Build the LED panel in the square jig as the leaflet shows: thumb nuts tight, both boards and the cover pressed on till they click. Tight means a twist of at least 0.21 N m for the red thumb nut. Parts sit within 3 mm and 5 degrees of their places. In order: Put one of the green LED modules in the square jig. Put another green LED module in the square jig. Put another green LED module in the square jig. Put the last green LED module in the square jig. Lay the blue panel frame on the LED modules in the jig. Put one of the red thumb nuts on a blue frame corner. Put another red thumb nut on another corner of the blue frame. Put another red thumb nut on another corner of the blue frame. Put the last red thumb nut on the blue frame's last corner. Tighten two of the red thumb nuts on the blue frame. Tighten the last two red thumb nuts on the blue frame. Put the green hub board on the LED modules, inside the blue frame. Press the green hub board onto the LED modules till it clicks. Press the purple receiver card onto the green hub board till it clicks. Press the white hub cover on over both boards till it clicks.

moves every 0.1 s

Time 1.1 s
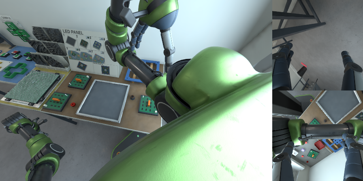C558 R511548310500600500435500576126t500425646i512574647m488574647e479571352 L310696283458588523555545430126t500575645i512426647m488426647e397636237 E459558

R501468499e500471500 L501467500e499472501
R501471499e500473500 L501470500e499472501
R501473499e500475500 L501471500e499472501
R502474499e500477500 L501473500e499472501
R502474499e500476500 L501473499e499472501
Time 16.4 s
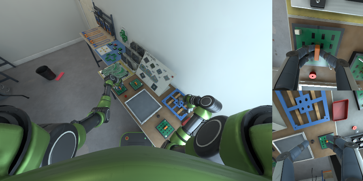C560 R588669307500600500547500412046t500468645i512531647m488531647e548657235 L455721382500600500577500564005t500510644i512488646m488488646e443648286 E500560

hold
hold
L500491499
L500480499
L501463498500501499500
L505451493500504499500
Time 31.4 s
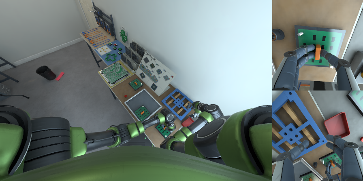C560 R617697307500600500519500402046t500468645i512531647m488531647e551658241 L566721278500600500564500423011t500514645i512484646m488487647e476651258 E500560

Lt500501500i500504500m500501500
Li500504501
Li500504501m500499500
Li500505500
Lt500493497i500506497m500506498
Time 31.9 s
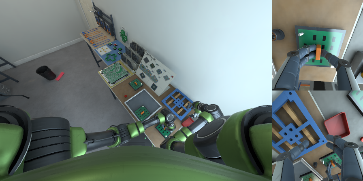C560 R617697307500600500519500402046t500468645i512531647m488531647e551658241 L566721278500600500564500423011t500516646i512489648m488487647e476651258 E500560

Lt500478489i500516491m500517492
Lt500467480i500525486m500527486
L499495499t500465477i500528484m500528484
L500488500
L499475501t500467479
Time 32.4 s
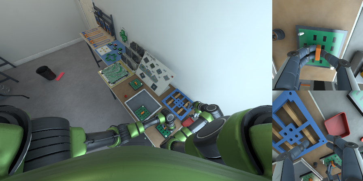C560 R617697307500600500519500402046t500468645i512531647m488531647e551658241 L566720278500600500564500423005t500512643i512490646m488490646e476651258 E500560

L498461503t500468479i500528484
L492452511
L485450524
L475459540
L467474554501500501500
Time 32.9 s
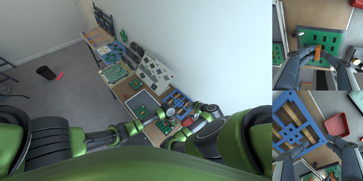C560 R617697307500600500519500402046t500468645i512531647m488531647e551658242 L562703285501600500564500423005t500512643i512490646m488490646e474652259 E500560

L461487564
L459495569
L458497571501501501500
L458499571
L458499571502501501500
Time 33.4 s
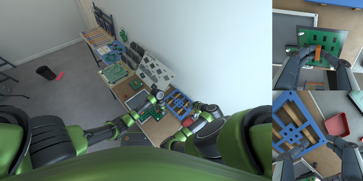C560 R617697307500600500519500402046t500468645i512531647m488531647e551658241 L547700313500600501563501422005t500512643i512490646m488490646e471651268 E500560

L457499571
L457499572
L457499571502500501500
L458502569
L460508566t500469481m500529484
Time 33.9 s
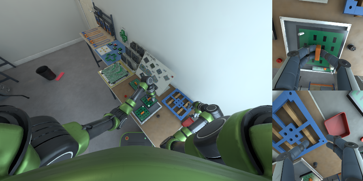C560 R617697307500600500519500402046t500468645i512531647m488531647e551658241 L530700342499600503563503422005t500512643i512490646m488490646e471646283 E500560

L467518555501501501500
L477528538
L486532520
L493528508
L497519502
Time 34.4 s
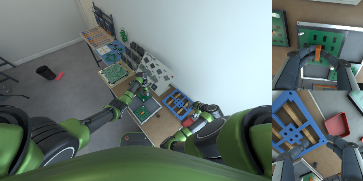C560 R617697306500600500519500402046t500468645i512531647m488531647e551658241 L521709357498600503562503422005t500512643i512490646m488490646e471639294 E500560

hold
L499503499
R499499499
hold
hold
L499499499501500500500i500529483m500529483
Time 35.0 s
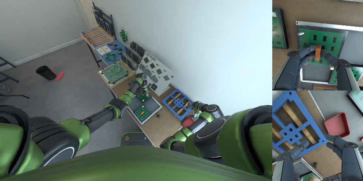C560 R617697307500600500519500402046t500468645i512531647m488531647e551658241 L520713358498600503562504422005t500512643i512490646m488490646e471638295 E500560

L500501499502499502500
L501503498503499503500
L501504498502499503500
L500505498501499502500
L500505498
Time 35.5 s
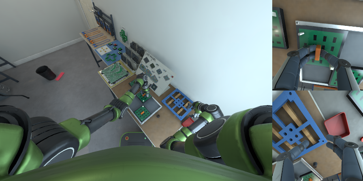C560 R617697307500600500519500402046t500468645i512531647m488531647e551658241 L521715358495600506563508423005t500512643i512490646m488490646e472639294 E500560

L499505497
L499505497
L499505497
L499505498
L499506499
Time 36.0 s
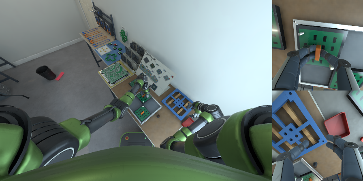C560 R617697307500600500519500402046t500468645i512531647m488531647e551658241 L521718357495600506563508423005t500512643i512490646m488490646e472638294 E500560

L499505500
hold
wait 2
Ri500499500m500499500 Lt500471483i500528484m500528484
Rt500502500i500498500m500498500 Lt500485493i500514493m500514493
Rt500508499i500493499m500493499 Lt500501500i500500501m500500501
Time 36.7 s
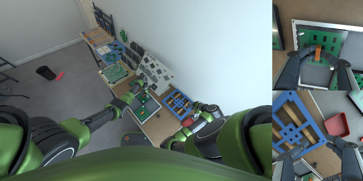C560 R617697307500600500519500402044t500469645i512530647m488530647e551658241 L521719358495600506563508423006t500513644i512490646m488489646e473638295 E500560

Rt500503500i500497500m500497500 Lt500502500i500499500m500499500
Rt500509498i500493498m500493498 Lt500502500i500497500m500497500
Rt500497501i500503500m500503500 Lt500503499i500496499m500496499
Lt500509501i500488500m500489500
Lt500519501i500483500m500483500
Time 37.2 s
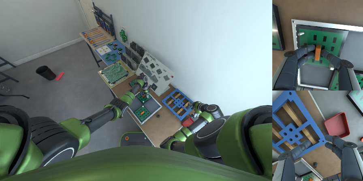C560 R617697307500600500519500402038t500472645i512527646m488527646e551658241 L521719357495600506563508423015t500517643i512485646m488484646e473638295 E500560

Lt500519502
Lt500518501i500491500m500491500
Lt500514501
Lt500511501
hold
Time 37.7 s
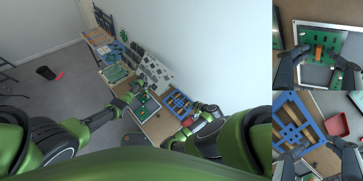C560 R617697307500600500519500402042t500470646i512529646m488529646e551658241 L521718358495600506563508423050t500537645i512470646m488471646e473638295 E500560

Lt500505501
hold
Lt500502501
hold
Lt500501501
Lt500500501
Lt500499501
hold
Lt500499501
Lt500498501
hold
Lt500498500
Lt500498500
L498502499t500497500
R502500497500502500500 L498497499t500497500
R506501492500504500500 L498490499
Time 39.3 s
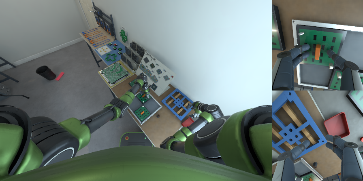C560 R618697306500600500518500402042t500470646i512529646m488529646e551658241 L521718357495600505563507423046t500533646i512470646m488471646e472638295 E500560

R515503482500508500500 L495476498501498501500t500497499
R525506471500513500500 L490460495501495500500
R537509458500520500500 L474457489501488499500
R547512448500525499500 L455465481501478498500
R553514441500529499500 L438477474500470498500
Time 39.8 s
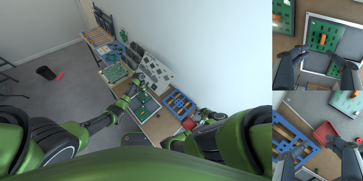C560 R629700295499600500498500400042t500470646i512529646m488529646e550658242 L514706355495600506572508431043t500531645i512470646m488471646e466645286 E500560

R556515438500530499500 L426487470500463497500
R555515440500530499500 L421492468500460497500
R552514443499528499500 L419494467500459497500
R546512450499524499500 L419494466500459498500
R538510458499520499500 L419494466500459498500
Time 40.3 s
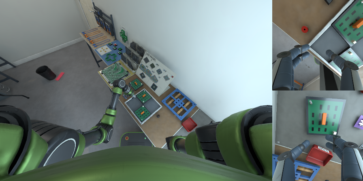C560 R651706272500600501459501409042t500470646i512529646m488529646e558658244 L484702343497600504597504477043t500531645i512470646m488470646e449656262 E500560

R529507468499515499500 L419495466500459498500
R521505477499511499500 L419495467500459498500
R512503485499507500500 L418495467500459498500
R506501492 L418495467500459499500
L420495467499459499500
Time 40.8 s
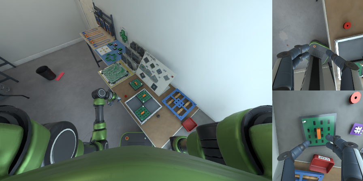C560 R659708263500600500445500416042t500470646i512529646m488529646e564658245 L451699330499600502594500534043t500531645i512470646m488470646e445658238 E500560

L422495468499460499500
L428496471499463500500
L435497474499467500500
L446497478499473500500
L455498481499478500500
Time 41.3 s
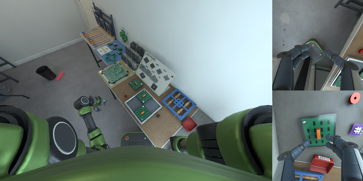C560 R660708262500600500445500416042t500470646i512529646m488529646e564658245 L421697318501600501563499578043t500531645i512470646m488470646e452657231 E500560

L465498486499483501500
L474499490499487501500
L484499494
L491500496
hold
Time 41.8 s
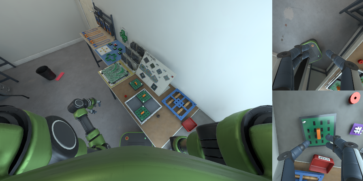C560 R660708262500600500445500416042t500470646i512529646m488529646e564658245 L413697315500600500551500586043t500531645i512470646m488470646e454657232 E500560

L499500499500499500500
hold
hold
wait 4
L499501500
hold
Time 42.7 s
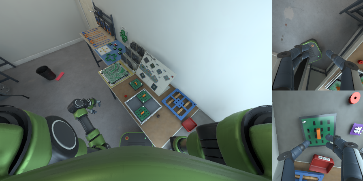C560 R660708262500600500445500416042t500470646i512529646m488529646e564658245 L413697315500600500551500586043t500531645i512470646m488470646e454657232 E500560

hold
hold
R500501499t500501500
R501506497501500499500t500505500i500496500m500496500
R503513495
R503522493t500505500i500496500m500496500
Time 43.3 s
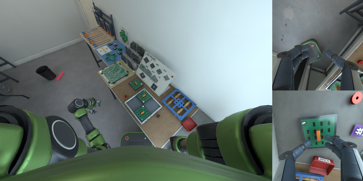C560 R660711262500600501445501416035t500474646i512526646m488526646e564658245 L413697315500600500551500586043t500531645i512470646m488470646e454657232 E500560

R503527494t500505500i500496500m500496500
R501527495t500505500i500496500m500496500
R501522497t500505500i500496500m500496500
R500514498t500505500i500496500m500496500
Rt500505500i500496500m500496500
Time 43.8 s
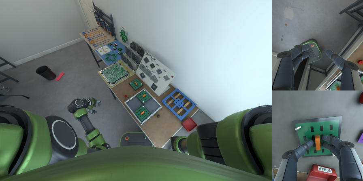C560 R661720260500600501445501416023t500481646i512521646m488521646e565657244 L413697315500600500551500586043t500531645i512470646m488470646e454657232 E500560

Rt500505500i500496500m500496500
Rt500505500i500496500m500496500
Rt500505500i500496500m500496500
Rt500505500i500496500m500496500
Rt500501500i500496501m500496501
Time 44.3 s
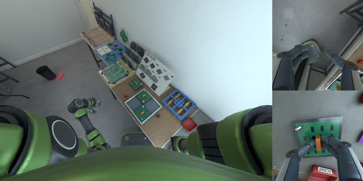C560 R661720260501600501445501416011t500488646i512515646m488515646e565657244 L413697315500600500551500586043t500531645i512470646m488470646e454657232 E500560

Rt500499500i500496501m500496501
Rt500502499i500500499m500500499
Rt500516492i500490495m500490495
Rt500530483i500480490m500480490
Rt500536475i500472485m500472485
Rt500533477
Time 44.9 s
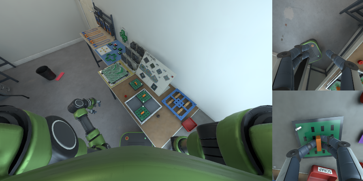C560 R661720260500600500445501416005t500491644i512514646m488514646e565657244 L413697315500600500551500586043t500531645i512470646m488470646e454657232 E500560

Rt500532478
hold
hold
R500491500
R500481500
R499464500500498499500
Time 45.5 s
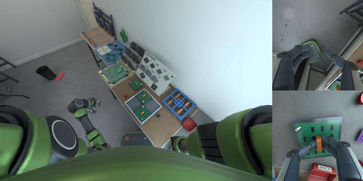C560 R661717260501600500445501416005t500492643i512514646m488514646e565657244 L413697315500600500551500586043t500531645i512470646m488470646e454657232 E500560

R496451501500495500500
R489448505500486500500
R481456509500475500500
R475471514500465500500
R471485516500459500500
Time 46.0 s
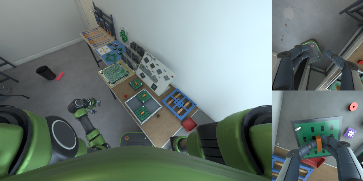C560 R656701263501600500466501406005t500492643i512514646m488514646e564658245 L413697315500600500551500586043t500531645i512470646m488470646e454657232 E500560

R469494518500456501500
R470498519500455500500t500531480i500471485m500471485
R479499521501456494500
R489498524502458488500
R499496527503460482500
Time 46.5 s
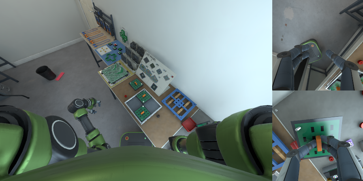C560 R647700271506600502527500404005t500492643i512514646m488514646e563658245 L413697315500600500551500586043t500531645i512470646m488470646e454657232 E500560

R505494529503461478500
R506491530502462476500
R504489532501462475500
R501487533500462475500
R497486534498462476500
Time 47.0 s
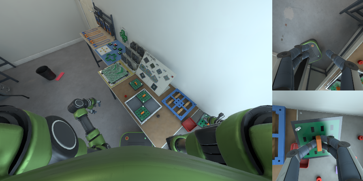C560 R649696286537591516574482435005t500492643i512514646m488514646e560658245 L413697315500600500551500586043t500531645i512470646m488470646e454657232 E500560

R493485535496462476500
R489485536495462477500
R484486537494462477500
R480486537492461478500
R475488536491461479500
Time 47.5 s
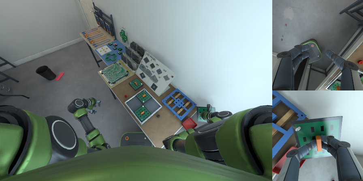C560 R644690301551579533586451483005t500492643i512514646m488514646e555658244 L413697315500600500551500586043t500531645i512470646m488470646e454657232 E500560

R470489536489461480500
R466491536488461480500
R463492535488461481500
R460495533487461482500
R458497532486461483500t500530481i500471484m500471484
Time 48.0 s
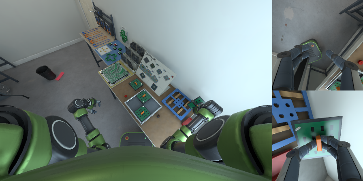C560 R630687317549572549563432537005t500492643i512514646m488514646e552658241 L413697315500600500551500586043t500531645i512470646m488470646e454657232 E500560

R456498531486460483500
R454499530486460483500
R452501528486460484500
R451502527486460484500
R450504524486460485500
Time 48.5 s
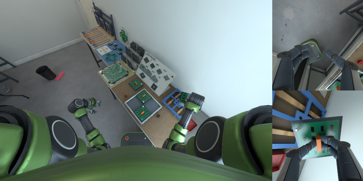C560 R611688329536573558514434574005t500491643i512514646m488514646e551658238 L413697315500600500551500586043t500531645i512470646m488470646e454657232 E500560

R450505521485460485500
R449507518484460486500
R449508515484460487500
R450509511484460488500
R451510507483460488500
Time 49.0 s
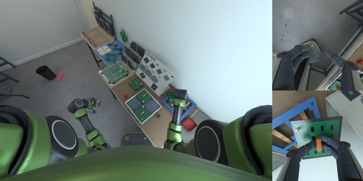C560 R589691336517581555458455579005t500491643i512514646m488514646e554658237 L413697315500600500551500586043t500531645i512470646m488470646e454657231 E500560

R452511503482460489500
R456511500483462490500
R468508498488473494500
R483504497493485497500
hold
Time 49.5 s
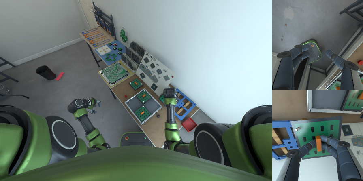C560 R575695337506590544425475561005t500491643i512514646m488514646e555658238 L413697315500600500551500586043t500531645i512470646m488470646e454657231 E500560

hold
R500499499
Rt500529482i500471483m500471483
hold
hold
R501499499
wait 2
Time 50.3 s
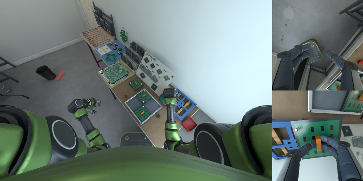C560 R575695337506590544425475561005t500491644i512513645m488513645e555658238 L413697315500600500551500586043t500531645i512470646m488470646e454657231 E500560

hold
R487503496494488497500
R474507493487475495500
R464509488481465494500
R463509485479462495500
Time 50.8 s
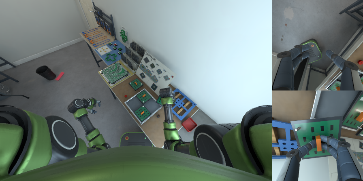C560 R569697335502594534413485546005t500491644i512513645m488513645e555658239 L413697315500600500551500586043t500531645i512470646m488470646e454657232 E500560

R465507482478461496500
R467506481478461497500
R469504483480460498500
R470502487483459499500
R470500496489458499500
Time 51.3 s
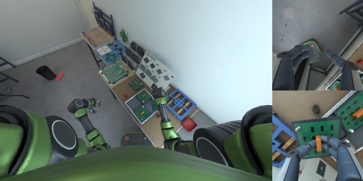C560 R554700327496600502401496489005t500491644i512513645m488513645e556658241 L413697315500600500551500586043t500531645i512470646m488470646e454657231 E500560

R471500505494457500500
R473504511499459501500
R476510513501464502500
R482522510501474502500
R489532506501483501500 L501499499
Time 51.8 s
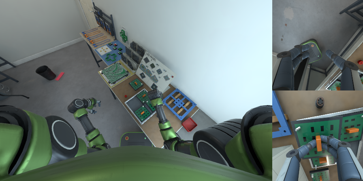C560 R544705332496600496419494442005t500491644i512513645m488513645e556658241 L413697315500600500551500586043t500531645i512470646m488470646e455657231 E500560

R495533502t500529483i500470483m500470483
R498527500
R499516500
hold
R500502499
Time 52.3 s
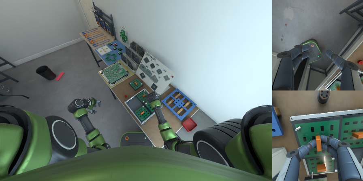C560 R543714332496600497422494438005t500491644i512513645m488513645e557658240 L413697315500600500551500586043t500531645i512470646m488470646e454657231 E500560

hold
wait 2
R501500498501499500500
R501502498
R500504498501499500500
R499505499
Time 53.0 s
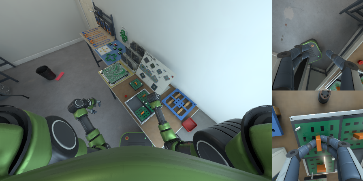C560 R543715332496600498422495438005t500491644i512513645m488513645e557658240 L413697315500600500551500586043t500531645i512470646m488470646e455657231 E500560

R498505499
R498505499
R499505499
R500506499
R500506499
